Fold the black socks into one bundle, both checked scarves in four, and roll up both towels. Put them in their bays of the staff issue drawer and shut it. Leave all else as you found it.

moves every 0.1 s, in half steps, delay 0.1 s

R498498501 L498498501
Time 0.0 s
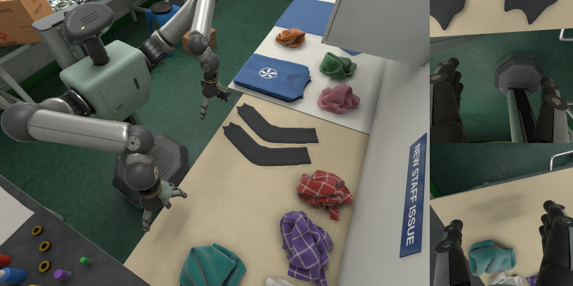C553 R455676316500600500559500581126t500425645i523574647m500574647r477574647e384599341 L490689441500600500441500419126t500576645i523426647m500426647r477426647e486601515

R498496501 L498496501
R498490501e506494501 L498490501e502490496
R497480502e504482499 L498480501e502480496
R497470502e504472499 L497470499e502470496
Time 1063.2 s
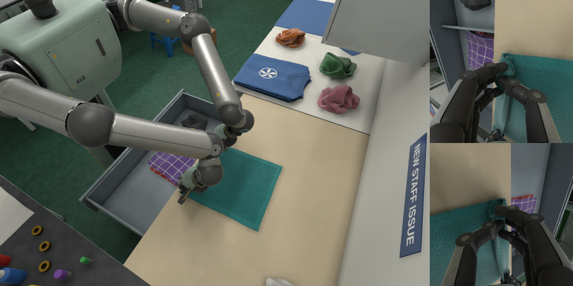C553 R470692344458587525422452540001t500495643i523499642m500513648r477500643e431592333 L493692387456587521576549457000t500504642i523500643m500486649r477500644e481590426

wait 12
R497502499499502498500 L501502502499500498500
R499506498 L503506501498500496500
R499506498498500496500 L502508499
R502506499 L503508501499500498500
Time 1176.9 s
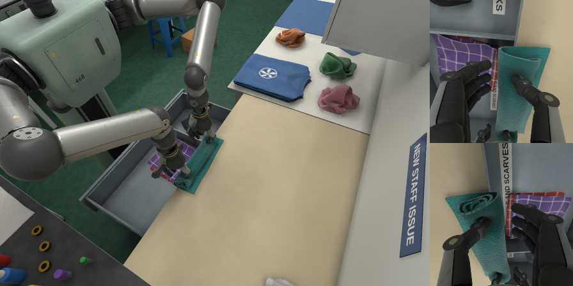C553 R458694358502600502412501548032t500475645i523525646m500524647r477524646e414585308 L480693397499600497588499453031t500525645i523476647m500476646r477476647e493584462

R491510505491500482500 L492512506492500481500
R491510505491500482500t500500499i500501500m500501500 L492512506492500481500t500501500i500499500m500499500r500499500
R493510504491500482500 L494512506491500482500
R495510503491500482500t500500499m500502500r500501500 L494514506491500482500t500501500
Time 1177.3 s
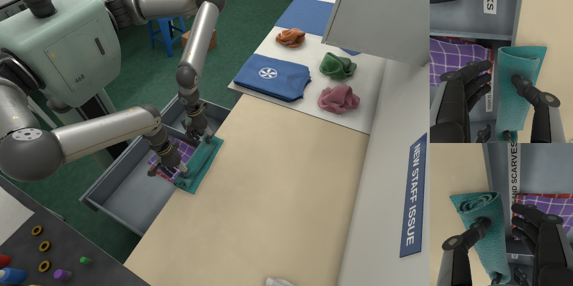C553 R458695359516599495413516547033t500474645i523525646m500525647r477525646e414585308 L479694398514599490587483454033t500526645i523475647m500476646r477475647e493584463

R495508503491500482500t500500501i500501500m500501500 L494512506491500482500t500501500i500499500m500499500r500499500
R495508503491500482500t500499501i500501500m500502500r500502500 L496512505491500482500t500502500i500498500m500498500r500499500
R496508505491500482500t500499501i500501500m500501500 L496512505492498484500t500502500r500499500
R496510505491502482500i500501500 L497512504493498483500r500499500
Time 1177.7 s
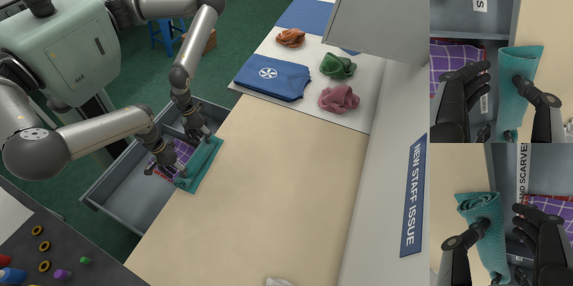C553 R457696359529595488417532545036t500473645i523526647m500526647r477526646e415586309 L479696398527595482584468456035t500527644i523474647m500474647r477474647e493586463

R496510502491502482500t500499500 L499512503492500481500t500502501
R498510501490500481500t500499500 L499512503490500481500
R499510503487500480500 L499512503490498481500e498516471
R499508503487500480500t500498500 L501512502490498481500t500502501r500499500
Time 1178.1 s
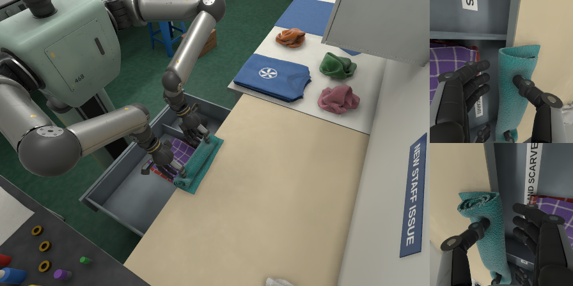C553 R457698359543588480423547543037t500472645i523527647m500527647r477527646e418589313 L478697398540588475578453459037t500528644i523473647m500473647r477474647e493589460

R499508503490500481500 L503512501491500480500
R501510502491502480500t500501500i500499500m500499500r500499500 L503512501491500480500t500500501i500502500m500502500r500502500
R502506499492502486500t500502500 L503508501492498486500t500499500m500501500r500502500
R503502501494500489500t500507498i500496499m500496499r500497499 L504506498494498489500t500494499i500504499m500503499r500504499
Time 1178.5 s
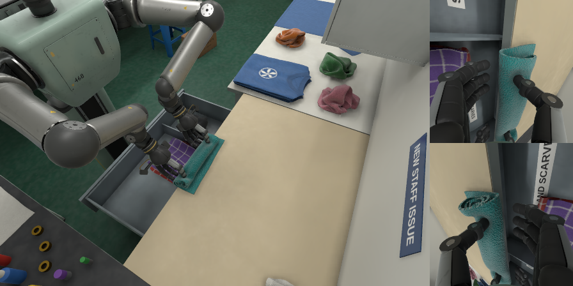C553 R457699359555579473431561539038t500471645i523526647m500526647r477526646e424594320 L479698398553579469570439464037t500529645i523474647m500474647r477474647e492594452

R503502501495500491500t500502500i500497500m500497500r500498500 L504504498495500491500t500498500i500503500m500502500r500503500
R502502499495500491500t500503500i500496500m500496500r500496500e515506524 L504504498495500491500t500497501i500504500m500504500r500504500
R503502501494500489500t500503501e521506534 L504504500497500490500t500497500i500502500m500502500r500502500
R503500501494500489500i500496500m500496500r500496500 L504502498497498490500t500490498i500505499m500505499r500505499
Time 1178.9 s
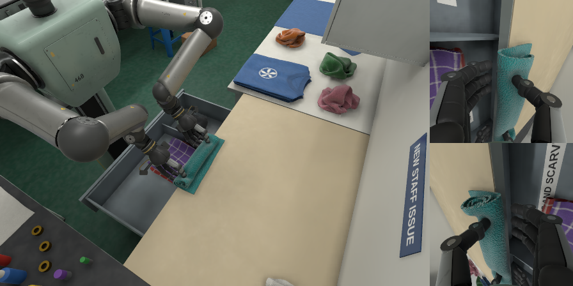C553 R458699358560574470435567537031t500474644i523523646m500523646r477523646e427596325 L480698398558574466566433467031t500526644i523478647m500477646r477478647e491597449

R503498501t500503501r500496500e509502518 L504500498t500499501i500502500m500502500r500502500
R504496498500500500500t500504500i500496500m500496500r500496500e498488501 L504498498500500500500t500502501i500504500m500504500r500504500
R504496498502500504500t500504500i500496500m500496500r500496500 L502498499502500504500i500504501m500503501r500504501
R502496499t500505500i500496500m500495500r500496500 L504498498502500504500m500504500r500504500
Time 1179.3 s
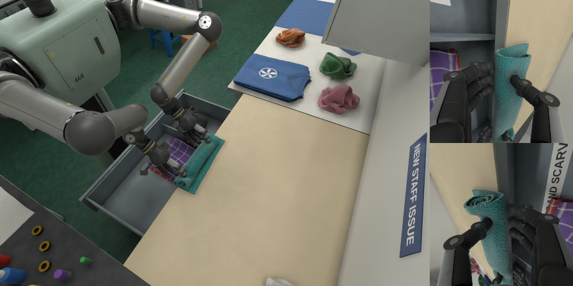C553 R459698358562572469437570535024t500477645i523519646m500519646r477519646e429596329 L481698397560572465564430467026t500524644i523481646m500480646r477481646e490599446

R504494498502500504500i500496500r500496500 L503496496502500504500i500505500m500504500r500504500
R504494498503500505500t500504500i500496500m500495500r500496500 L504496498503500505500t500502501i500505500m500505500r500505500
R504494498503500505500t500505500i500496500m500495500r500496500 L504494498503500505500i500505500r500505500
R502496499503500505500i500496500r500496500 L504494498503500505500m500505500
